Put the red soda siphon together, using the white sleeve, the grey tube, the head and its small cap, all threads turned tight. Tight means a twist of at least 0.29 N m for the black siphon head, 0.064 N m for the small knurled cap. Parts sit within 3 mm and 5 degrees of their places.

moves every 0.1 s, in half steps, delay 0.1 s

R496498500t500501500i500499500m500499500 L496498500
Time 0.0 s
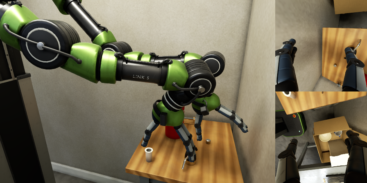C519 R519587365500600500590500456126t500425646i512574647m488574647e452506357 L567586385543588479421548538126t500575645i512426647m488426647e478524427

R495502507500508500500t500509500i500491500m500491500 L496488511498498496500
R497508521499522498500t500512500i500488500m500488500 L496474529494494492500
R496518542497546499500t500511500i500489500m500489500 L495450558489490483500
R497528563497566499500t500510499i500490499m500490499 L492424588483484475500
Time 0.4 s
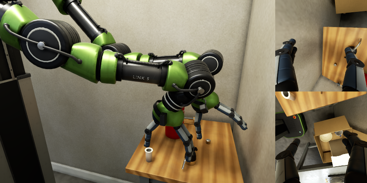C519 R520588367500600500587500451112t500435646i512564647m488564647e452506357 L567584387545587478421550536126t500575645i512426647m488426647e477525428

R498534579497584499500t500511500i500489500m500489500 L482406611480478468500
R498538588497592499500t500511500i500489500m500489500 L471394623481468465500
R498540592499596498500t500512500i500488500m500488500 L453394623484458463500
R498540592499598498500t500511500i500489500m500489500 L435396618489444463500
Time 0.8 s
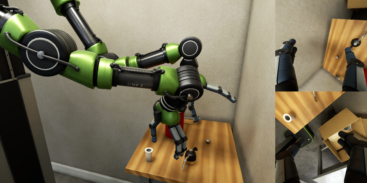C519 R520593379499600497558498419088t500447646i512552647m488552647e448511360 L565570404562575477427566521126t500575645i512426647m488426647e465536439

R497540590501598497500t500511500i500489500m500489500 L414404611492434466500
R496538589503600496500t500511500i500489500m500489500 L393414601493424468500
R496538589503598496500t500504500i500497500m500497500 L375430591490420469500
R497538586505596496500t500512498i500491499m500491499 L358448579486418471500
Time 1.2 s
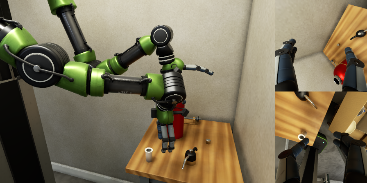C519 R520601395498600497501497400061t500461646i512538647m488538647e439521366 L550554423580560503440580489126t500575645i512426647m488426647e443546448

R498534579505586496500t500502500i500499500m500499500 L345470566479424475500
R497528563504570494500t500511498i500491499m500491499 L336490551474432479500
R499516543504548494500t500498500i500499500m500499500 L332510530470446483500
R497508521t500498500 L332528510466460490500
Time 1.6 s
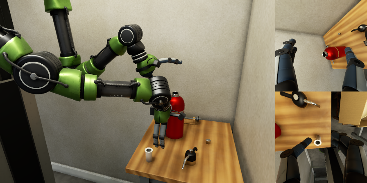C519 R520605406499600499463499407049t500467645i512534646m488534646e434525370 L529550433581553525458583462126t500575645i512426647m488426647e425549454

Ri500502500m500502500 L336544491462478496500
L342556472461496501500
R497500499 L349564455460512508500
L355570443458522514500
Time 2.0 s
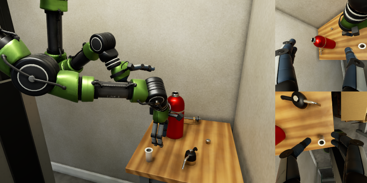C519 R520606407500600500456500410053t500464645i512534646m488534646e432527371 L500559430579557522465572440126t500575645i512426647m488426647e394543473

L360572432455530517500
L363572424454534520500
L369570417453538523500
L373572412451540523500
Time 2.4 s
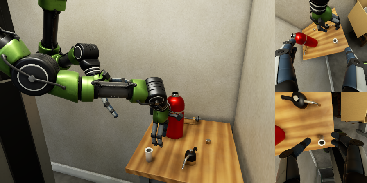C519 R520606408500600500456500410054t500464645i512534646m488534646e432527371 L479570418574566494448552433126t500575645i512426647m488426647e382533490

L377572406450540526500
L380574403449538527500
L384572398449538527500
L390572397449536527500
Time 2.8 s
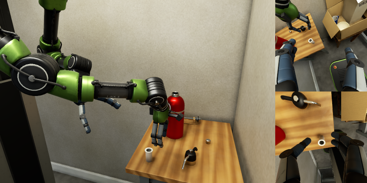C519 R520606408500600500457500410054t500464645i512534646m488534646e432526371 L462580405562570466431529434126t500575645i512426647m488426647e381528498

L406564407454530524500
L426552425461524521500
L451534448473516513500
L472518469
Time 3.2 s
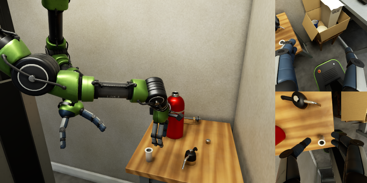C519 R520606408500600500457500410054t500464645i512534646m488534646e432527371 L448590391546567441419504441126t500575645i512426647m488426647e388529503

hold
hold
hold
hold
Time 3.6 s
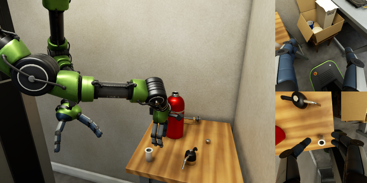C519 R520606407500600500457500410054t500464645i512534646m488534646e432527371 L445592388543564437417500444126t500575645i512426647m488426647e391530502

hold
hold
L496498497
R495496498 L496498495
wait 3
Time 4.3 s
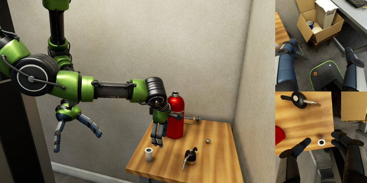C519 R520606407500600500457500410054t500464645i512534646m488534646e431527371 L445591388543564437417500444126t500575645i512426647m488426647e391530503

hold
R498498496
R497498495 B500501501
R496498491500502500500 B501501502
R492498488 B501502504
R492500484 B501502505
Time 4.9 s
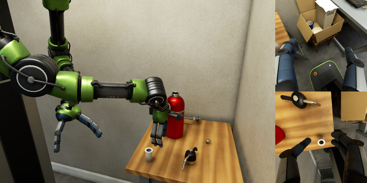C519 R520606407500600500456500410054t500464645i512535646m488534646e431528371 L445591388544564437418500443126t500575645i512426647m488426647e391530503

R490500480500502500500 B501504506
R489498477500504500500 B502504507
R486498471 B502505508
R484498468500506500500 B503505509
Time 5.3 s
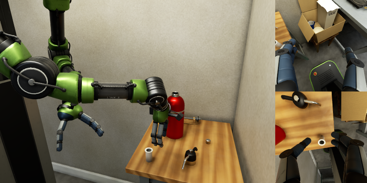C519 R520606408500600500457500410054t500464645i512535646m488534646e431529371 L447591390545564438418500442126t500575645i512426647m488426647e391530504

R484498463500506500500 B503506510
R483500460500506500500 B503506511
R481500456500506500500 B503507512
R478498451500506500500 B503508514
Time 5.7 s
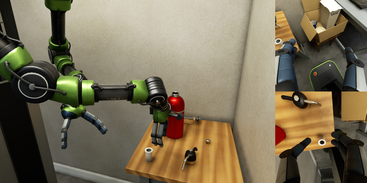C519 R520606408500600500457500410054t500464645i512535646m488535646e430533371 L450592394546564439420500440126t500575645i512426647m488426647e390530506

R477498449500508500500 B504508515
R476498445500508500500 B504508515
R476500441500508500500 B504509516
R473500435500510500500 B504510517
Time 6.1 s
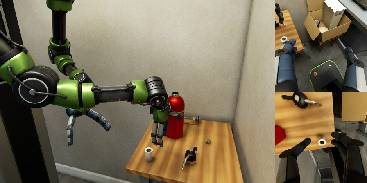C519 R520606408500600500457500410054t500464645i512535646m488535646e430536372 L453591399549564441423500437126t500575645i512426647m488426647e389530508

R472500433498510501500 B505511518
R471498432498510501500 B505511519
R471498430498510501500 B505511520
R469498426500510500500 B505511521
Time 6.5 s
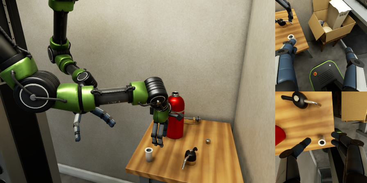C519 R521606408500600500457500410054t500464645i512535646m488535646e429540373 L457591406552564443426500433126t500575645i512426647m488426647e388530512

R467498423500512500500 B505512521
R466500421500512500500 B506513522
R464500417500512500500 B506513523
R464500417500512500500 B506513524
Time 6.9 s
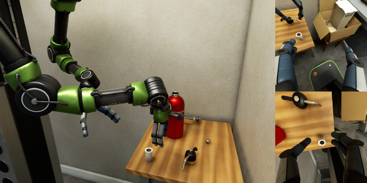C519 R521606408500600500457500410054t500464645i512535646m488535646e429543375 L461591414555564447430500428126t500575645i512426647m488426647e386530516

R465500415500512500500 B506514524
R462498412498512501500 B506514524
R461498410498514501500 B506514524
R460498408498514501500 B506514525
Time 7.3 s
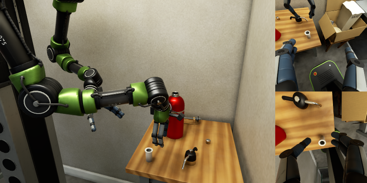C519 R521606408500600501457501410054t500464645i512535646m488535646e428546378 L466592425559564451436500423126t500575645i512426647m488426647e383530521

R460500408500514500500 B507515526
R462500407500514500500 B507515526
R461500406500514500500 B506515526
R460500404498514501500 B506515526
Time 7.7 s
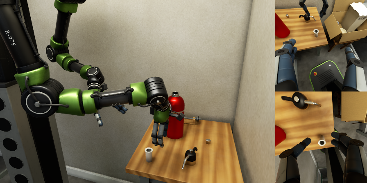C519 R521606408500600501456501410054t500464645i512535646m488535646e427548383 L470591435562564456442500419126t500575645i512426647m488426647e380530525

R460498404497514499500 B507515527
R457498403497514499500 B507515527
R460500404500514500500 B507515527
R460500404500514500500 B506515527
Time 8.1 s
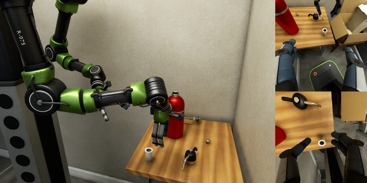C519 R521606407500600500456500410054t500464645i512535646m488535646e427549389 L474591447565564460448500415126t500575645i512426647m488426647e377530529

R458500405500514500500 B507515527
R457500403498514501500 B506515526
R458500405498514501500 B507515526
R460500404498514501500 B506515526
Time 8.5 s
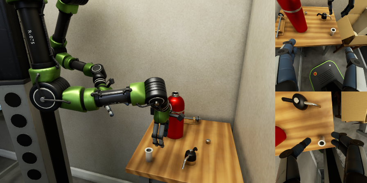C519 R521606407500600501456501410054t500464645i512535646m488535646e427549394 L476591457568564465454500411126t500575645i512426647m488426647e374530532

R459498406498514501500 B507515526
R462500407498514501500 B506515526
R460500408498514501500 B507514526
R461500410498514501500 B506514525
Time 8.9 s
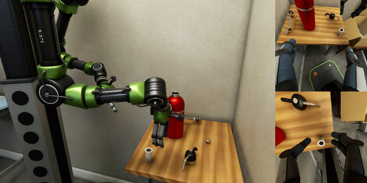C519 R521606406500600501456501410054t500464645i512535646m488535646e428548403 L477591468570564470461500408126t500575645i512426647m488426647e370530536

R461498410498514501500 B506514524
R465500413500512500500 B506514524
R464498415500512500500 B506513524
R464500417500512500500 B506513523
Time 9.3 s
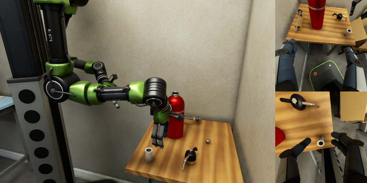C519 R521606406500600501455501410054t500464645i512535646m488535646e431548415 L478591480573564476468500405126t500575645i512426647m488426647e365530540

R465500419498512501500 B506513522
R466500421498512501500 B506512521
R468500424498512501500 B505512521
R469500426498510501500 B505511520
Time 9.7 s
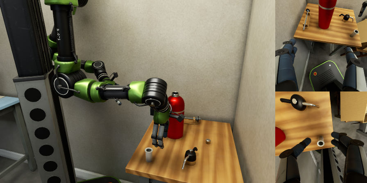C519 R521606406500600501455501411054t500464645i512535646m488535646e433548422 L478591489574564480473500404126t500575645i512426647m488426647e363530542

R470500428498510501500 B505511520
R471500432498510501500 B505510519
R473500435498510501500 L499500498 B504510518
R475500439498510501500 B504510516
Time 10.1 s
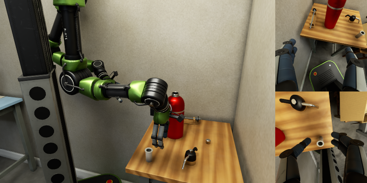C519 R521606405500600501455501411054t500464645i512535646m488535646e438548432 L477591499575564484479500402126t500575645i512426647m488426647e359530544

R475500443500508500500 B504509515
R476498445500508500500 B504508515
R477498449500508500500 B503508514
R481500451498508501500 B503508513
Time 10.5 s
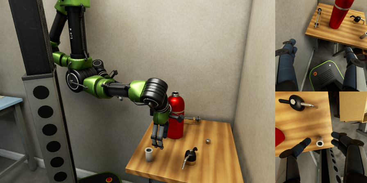C519 R520606405501600501455501411054t500464645i512535646m488535646e442548438 L476591505576564488484500401126t500575645i512426647m488426647e356530546

R481500456498506501500 B503507512
R483500460498506501500 B503505511
R484500463 B503505509
R489500468500504500500 B502505508
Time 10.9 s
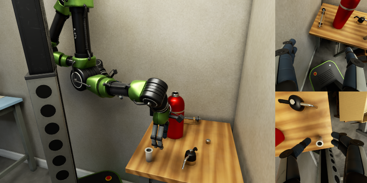C519 R520606404500600500455500411054t500464645i512535646m488535646e444548441 L475591510576564490487500401126t500575645i512426647m488426647e354530547

R491500471500504500500 B502504507
R490498478500504500500 B501503506
R490498480 B501503505
R492500484 B501503504
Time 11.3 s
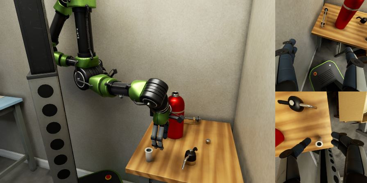C519 R520606404500600500454500411054t500464645i512535646m488535646e446548443 L475592513576564492489500401126t500575645i512426647m488426647e353530548

R494500487500502500500 B501502503
R497500493
hold
hold
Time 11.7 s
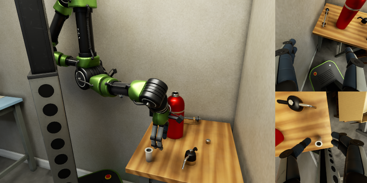C519 R520606403500600500454500411054t500464645i512535646m488535646e447548444 L474591514576564492490500401126t500575645i512426647m488426647e352530548

hold
hold
hold
R488510512499494498500
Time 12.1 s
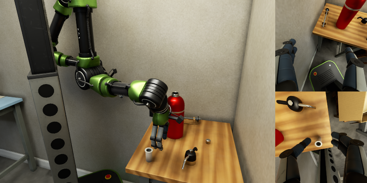C519 R520606403500600500454500411054t500464645i512535646m488535646e447548444 L475591514576564492490500401126t500575645i512426647m488426647e352530548

R475522527496488497500
R455534549498482496500
R440540560499478498500
R437538559501478502500
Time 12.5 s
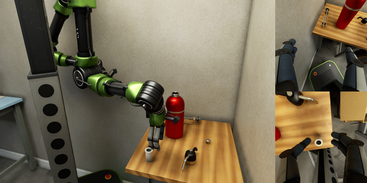C519 R514610409502600499461500408054t500464645i512535646m488535646e441547449 L475592514576564492490500401126t500575645i512426647m488426647e352530548

R447534548502482504500
R466522530
hold
hold
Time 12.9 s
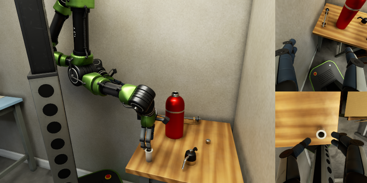C519 R507614415500600500468500405054t500464645i512535646m488535646e436546452 L474591514576564492490500401126t500575645i512426647m488426647e352530548

hold
hold
R500500500
hold
hold
R501502502
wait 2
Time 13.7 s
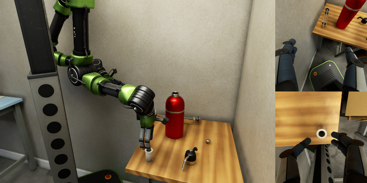C519 R507615415500600500468500405054t500464645i512535646m488535646e436546452 L474591514576564492490500401126t500575645i512426647m488426647e352530548

hold
hold
R500514500t500501500
R499528498t500507500i500495500m500495500
R499542498t500503500i500497500m500497500
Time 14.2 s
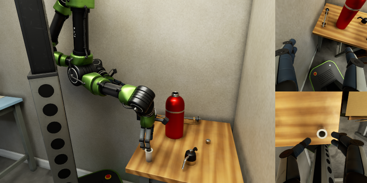C519 R508615416500600500468500405054t500464645i512535646m488535646e436546452 L474591514576564492490500401126t500575645i512426647m488426647e352530548

R499550498t500506500i500495500m500495500
R499550498t500514497i500488498m500488498
R501544497t500504500i500497500m500497500
R499530498t500497501i500501501m500502501
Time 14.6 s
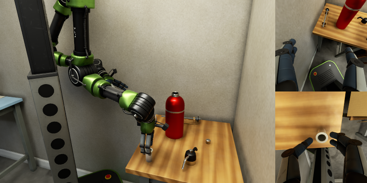C519 R508622415500600500468500405041t500471645i512529646m488529646e437547451 L475591514576564492490500401126t500575645i512426647m488426647e352530548

hold
hold
Rt500498500i500502500m500501500
hold
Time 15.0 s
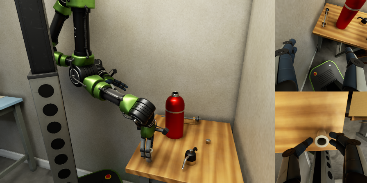C519 R507626415500600500468500405044t500469646i512530647m488530647e438547451 L474591514576564492490500401126t500575645i512426647m488426647e352530548

hold
Rt500509500i500490500m500491500
Rt500512500i500487500m500487500
Rt500512500i500487500
Rt500503499i500498499m500498499
Rt500504499i500496499m500497499
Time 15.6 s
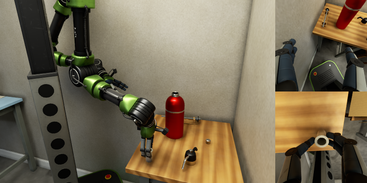C519 R507626415500600500468500405025t500478646i512520647m488520647e438547451 L475591514576564492490500401126t500575645i512426647m488426647e352530548

Rt500507497i500494498m500495498
Rt500509497i500493498m500493498
Ri500493498
hold
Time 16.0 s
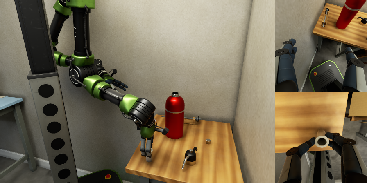C519 R507626415500600500468500405021t500481644i512519647m488518646e438547451 L475591514576564492490500401126t500575645i512426647m488426647e352530548

Rt500505499i500494498m500496499
hold
hold
R501474502
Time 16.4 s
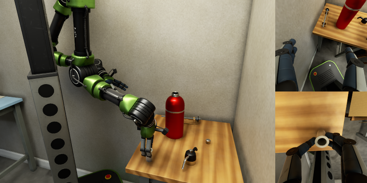C519 R507626415500600500468500405021t500480645i512519646m488518646e438547451 L475591514576564492490500401126t500575645i512426647m488426647e352530548

R504444505501500502500
R519406517506498508500
R534380534511496514500
R549362556511496514500
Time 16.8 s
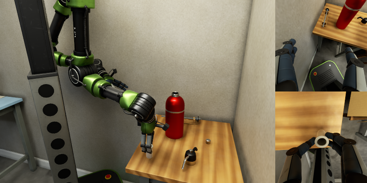C519 R509617416498600502469501405021t500480645i512519646m488518646e438547450 L474591514576564492490500401126t500575645i512426647m488426647e352530548

R557356572508496512500t500508498i500493498m500495499
R557354586502498504500t500509497m500494498
R556354593496500500500
R552354599491502495500i500492498m500493498
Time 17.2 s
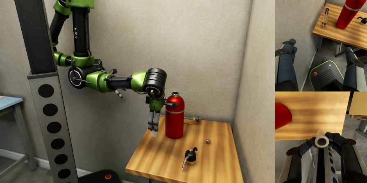C519 R518595427493600504470502404020t500481645i512519646m488518646e440548445 L475592514576564492490500401126t500575645i512426647m488426647e352530548

R551354602491504495500
R554360607491504495500
R560368611492504497500
R573390618494502496500
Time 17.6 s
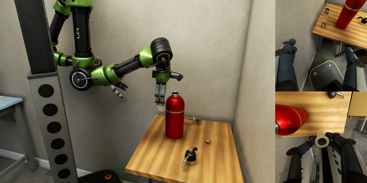C519 R526572443495600498469497405020t500481645i512519647m488518646e447548440 L474591514576564492490500401126t500575645i512426647m488426647e352530548

R581414621497502495500
R575444608499500494500
R561468586502500495500
R537484553502498495500
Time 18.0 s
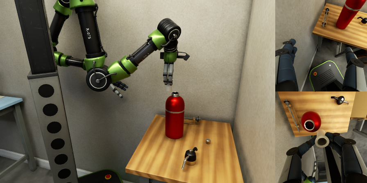C519 R537560459497600495468495405020t500481645i512519647m488518646e460548439 L475592514576564492490500401126t500575645i512426647m488426647e352530548

R519494526
Rt500505499i500494498m500496499
R500498500502500499500
hold
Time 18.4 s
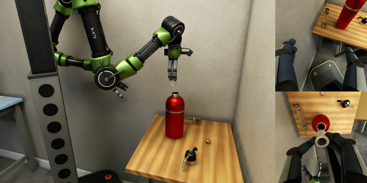C519 R542558466499600496469496405020t500481645i512519647m488518646e465548441 L475592514576564492490500401126t500575645i512426647m488426647e352530548

hold
R506508495502500499500
R513516489
R514524487
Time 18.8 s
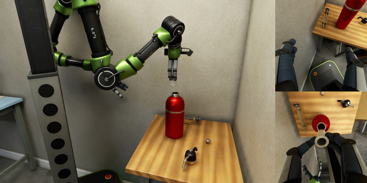C519 R542558466499600497469496405021t500480645i512519647m488518646e465548441 L475592514576564492490500401126t500575645i512426647m488426647e352530548

R512528488502500499500
R507528492
R503526496
R500524500
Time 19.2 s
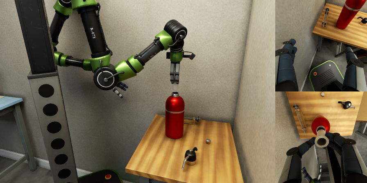C519 R545563464499600498469497405021t500480645i512519647m488518646e464548440 L475592514576564492490500401126t500575645i512426647m488426647e352530548

R500522500
R500522500
R499522498
R497528499
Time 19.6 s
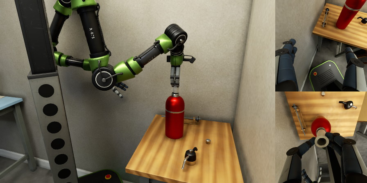C519 R545566464499600498469497405021t500480645i512519647m488518646e463548440 L475592514576564492490500401126t500575645i512426647m488426647e352530548

R497532499
R497534499
R497534499
R500528500
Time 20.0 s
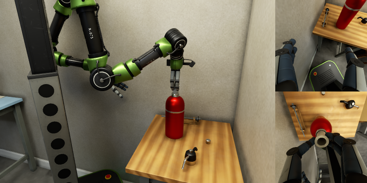C519 R544571464499600498469497405021t500480645i512519647m488518646e460548440 L475592514576564492490500401126t500575645i512426647m488426647e352530548

R500522500
hold
hold
hold
